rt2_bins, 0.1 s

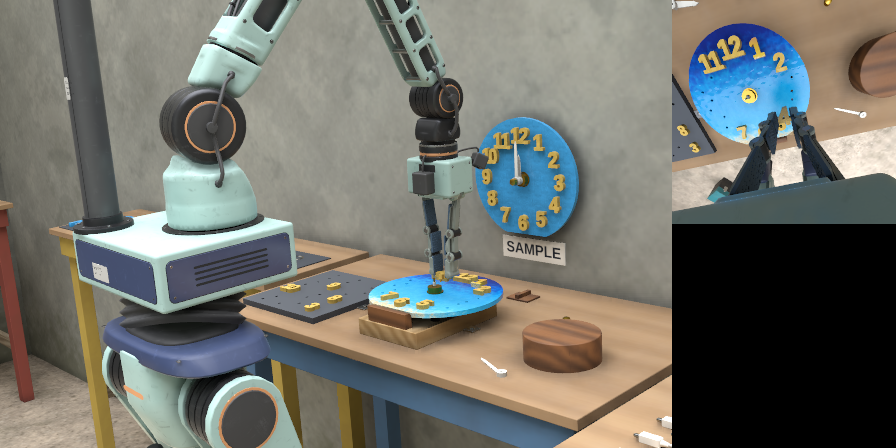R 423 -74 128, 0 1 -100, 5 -100 -1, 21. Base. Camera -623 -1126 535, 60 77 -21, 77 -63 -8

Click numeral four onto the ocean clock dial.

0 128 126 121 128 128 128 255 128 128 128
